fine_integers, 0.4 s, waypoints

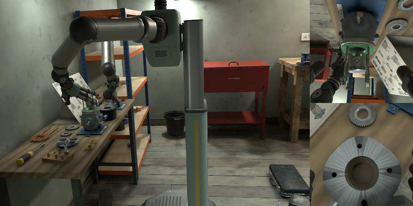R 456 -209 92, 36 -45 -82, -77 -64 1, 126, tips 0 -75 145, 23 74 147, 0 73 146, -23 74 146. L 495 150 227, 1 -71 -71, 100 0 1, 99, tips 0 59 145, 23 -101 131, 0 -58 147, -23 -103 129. Base. Camera -113 1534 596, 14 -95 -27, -99 -13 -5
45632,-20859,9230,25101,-11633,7847,12610,0,-7491,14506,2303,7401,14652,0,7324,14647,-2303,7435,14632,49465,14971,22658,17591,17542,-7167,9910,0,5896,14540,2303,-10060,13100,0,-5784,14675,-2303,-10261,12891,0,0,0

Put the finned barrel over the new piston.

45598,-20856,6110,25128,-11611,7860,12610,0,-7582,14499,2303,7391,14679,0,7335,14638,-2303,7462,14645,49480,14920,22659,17596,17542,-7168,9957,0,5935,14532,2303,-10355,12807,0,-5756,14662,-2303,-10276,12866,13,5,-3
